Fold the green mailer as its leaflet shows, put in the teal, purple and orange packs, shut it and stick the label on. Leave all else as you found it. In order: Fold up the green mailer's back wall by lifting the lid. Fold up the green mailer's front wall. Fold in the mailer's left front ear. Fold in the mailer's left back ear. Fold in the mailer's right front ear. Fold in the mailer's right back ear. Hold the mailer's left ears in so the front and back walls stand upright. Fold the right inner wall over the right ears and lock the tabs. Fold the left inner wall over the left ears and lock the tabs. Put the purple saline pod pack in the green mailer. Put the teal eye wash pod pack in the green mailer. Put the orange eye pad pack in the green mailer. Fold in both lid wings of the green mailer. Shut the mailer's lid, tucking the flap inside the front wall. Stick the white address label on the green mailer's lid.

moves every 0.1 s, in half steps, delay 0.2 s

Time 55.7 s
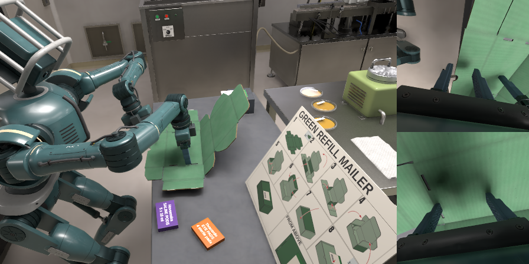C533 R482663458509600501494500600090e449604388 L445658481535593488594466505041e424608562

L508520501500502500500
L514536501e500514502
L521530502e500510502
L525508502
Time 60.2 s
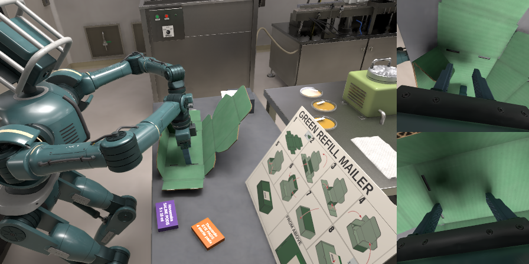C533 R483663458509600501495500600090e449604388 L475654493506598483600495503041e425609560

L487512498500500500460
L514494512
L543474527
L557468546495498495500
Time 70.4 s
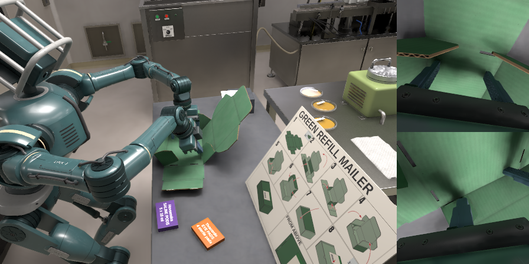C533 R494658455533588533498466594000e444608369 L478662488500599490600500502090e431610551

R463476430
R471488418
R481496418
R491500449
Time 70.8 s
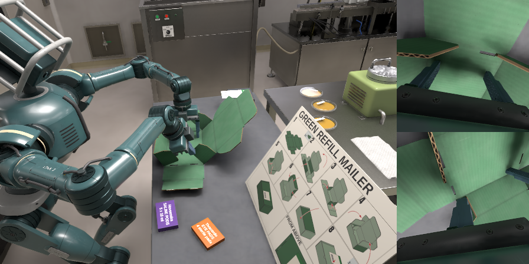C533 R487651443534588533498466594000e439606359 L478662488500599490600500502090e431610551

R499502482
hold
hold
hold
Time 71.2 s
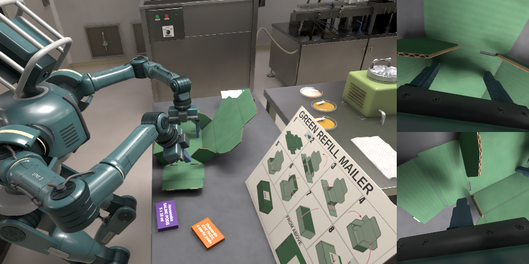C533 R485650434534588533498466594000e432606349 L478662488500599490600500502090e431610551

hold
R504504501
R507506503
hold
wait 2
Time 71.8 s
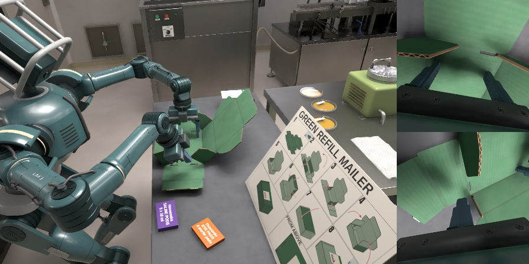C533 R485651434534588533498466594000e433607350 L478662488500599490600500502090e431610551

R505502483500500498534 L500510502
R508502464499502494500 L500482502500500500519
R506502454498504490500 L503446506502500498500
R502500457498504488500 L508414509503500495500
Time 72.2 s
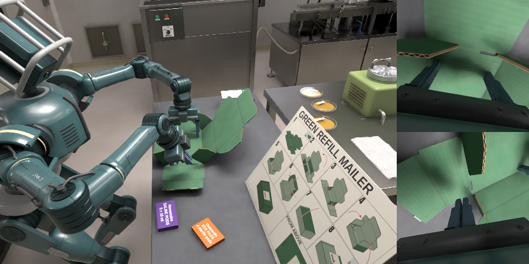C533 R486651431535588532498466594007e432607349 L478662488500600490600501502091e431610551

R502500457498504490500 L512408520503500495500
R504502455498502490500e468502469 L512418534504500497500
R502502455498502490500e466500470 L509446561504498497500
R502500457500504490500 L503478573
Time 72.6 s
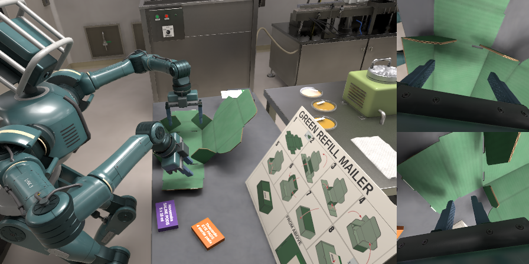C533 R487651422542586530498468595034e426608342 L480645491502600492600498502109e431604551

R505504458498504490500 L501510553
R507510460499504492500 L500526520
R510522468499502494500 L498524500500500498500
R514530479499502494500 L496518499497500494481
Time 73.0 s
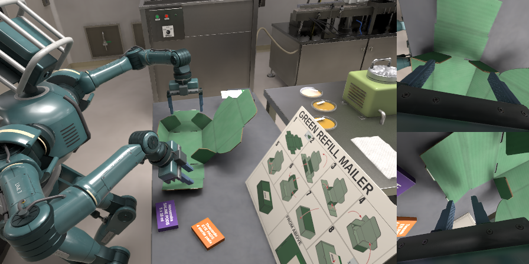C533 R487651413549582528498469595034e419609336 L481642503503600493600497503109e426602557

R514536489 L493514497495500495500
R512540498 L493520495495500497468
R506528501 L495526493495500497500
L493530493495500497468
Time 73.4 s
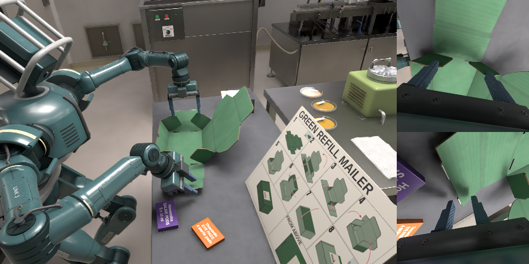C533 R490658409552581527498470595034e416612334 L480644503506599491600494503091e425604559

L492536491496500501500
L494540489495500505473
L496542487496502511500
L496544487497502515483
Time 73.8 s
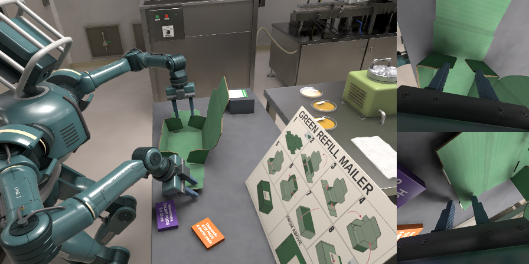C533 R490660409552581527498470595034e417613334 L478647501508599487600493503039e423606562

L498544490498502513500
hold
L502532502
hold
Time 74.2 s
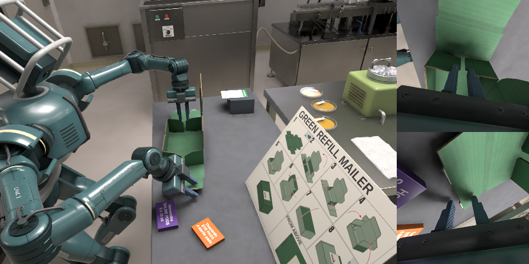C533 R490660409552581527498470595034e417613334 L478649499502599484600498502019e425608560

hold
R503506518502498502500 L502534502
R504506534506498501500 L502538502
R504492536516500501500
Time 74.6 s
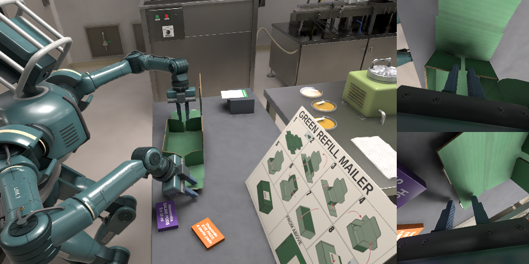C533 R490660409552581527498469595034e417613334 L478649499502599484600498502018e425608560

R503476526529500501500
R500470524535498502500
R504470520535500502466
R509480517525500502500
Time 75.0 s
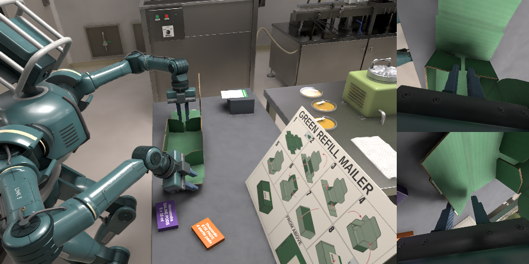C533 R490657415552576539498456590034e417614334 L478649499502599483600498502018e425608561

R511490514513500502500
R509488515502500502500 L503538504503500506500
R507478515496500501500
R504464522492500499500e521476516
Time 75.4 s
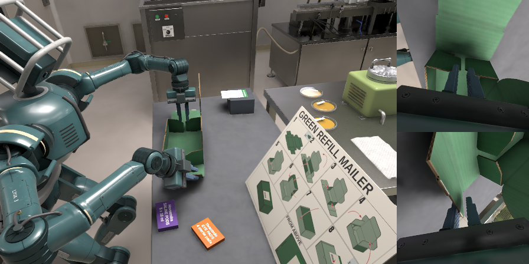C533 R491652418551570550499443582006e416615333 L477649499502599483600499502018e425608560

R502458534492498499500e529472523
R502458544489498498500e536468532 L503540504
R503466550486500499500
R502474555479500498500
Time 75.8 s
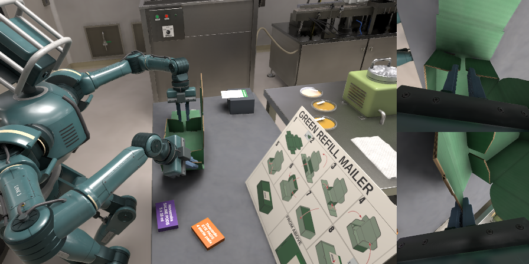C533 R491644422552573545499448586002e419611336 L478649499501599483600499502018e425608560

R502484555475500498500
R502492555477498498500
R502498555482498499529
R500496565496500501500
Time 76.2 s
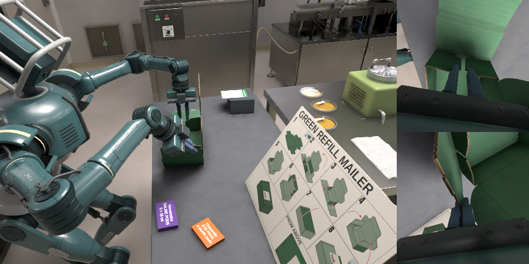C533 R491637432552579533498463593002e429603345 L478649499502599483600499502018e425608560

R498486576510500498500
R498490567
R501506551
R503520538502500502500
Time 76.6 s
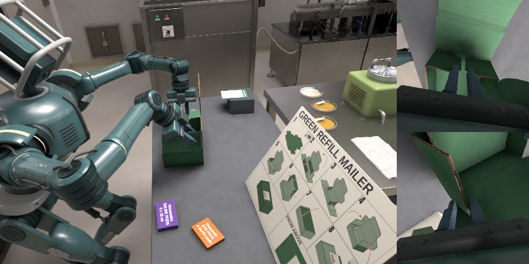C533 R490634445552579532498463593031e436599356 L478649499501599483600499502017e425608560

R504528532
R503538528
R504548524496498503475
R504554513482498503500
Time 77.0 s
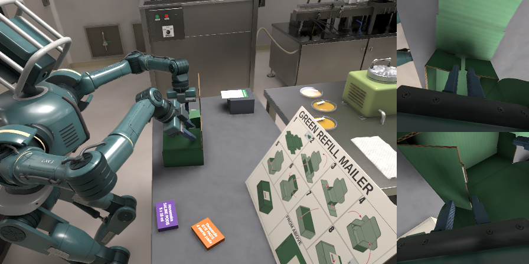C533 R490636453553578533498463593036e440599363 L478649499502599483600499502018e425608560

R506550499466500502500e514482544
R507530493455502500500 Le500504500
R506518491447500499500
R507514493443500500500
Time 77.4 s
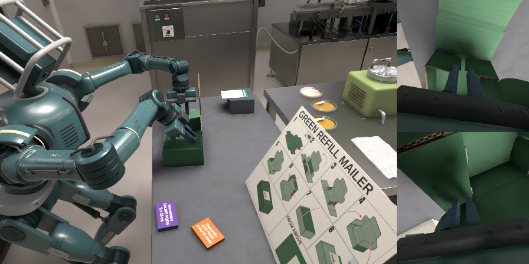C533 R489643454553583519497479598010e443598369 L478649499502599483600499502017e425608560

R507510495443502500514
R507506495457502500500
R507502493473500499526
R506500489486500501500
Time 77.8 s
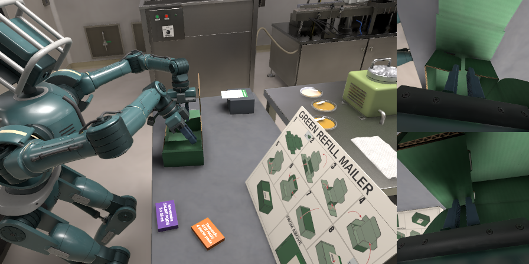C533 R489645454553583484498520598022e445590389 L478649499501599483600499502018e425607560

R506500487494500501523
R505502483500500500500
R505502483504500499520
R505502483508500501500
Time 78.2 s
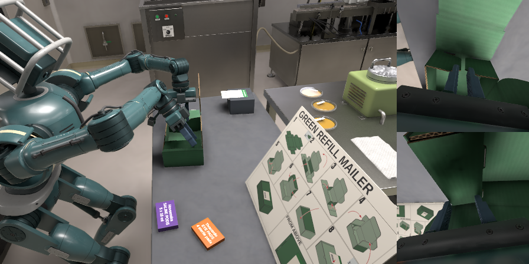C533 R490644451553582480497525597054e445589389 L478649499501599483600499502018e425607560

R505502485513500502509
R503506485514500501500
R504506487513500502500
hold
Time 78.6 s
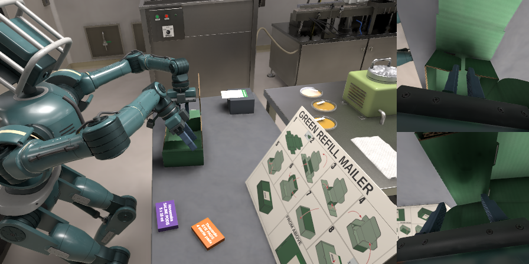C533 R490644447553583487498517598072e444590381 L478649499501599483600499502018e425607560

hold
R504506501500500500500
hold
hold
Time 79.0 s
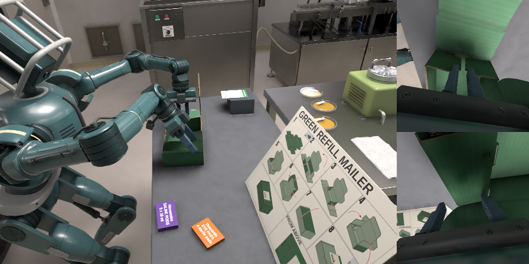C533 R490644446553584490497514599072e444591379 L478649499501599483600499502018e425607560

R505520503521500502500
R503532506537500503500
R503530514521500502500
R503518526492500499485
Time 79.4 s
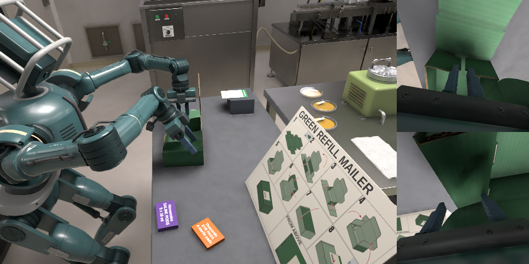C533 R490646446553585498498504600072e443592377 L478649499501599483600499502018e425607560

R505518526480500500500
R504522511480500502483
R504528499486500501500
R504536499492498501492
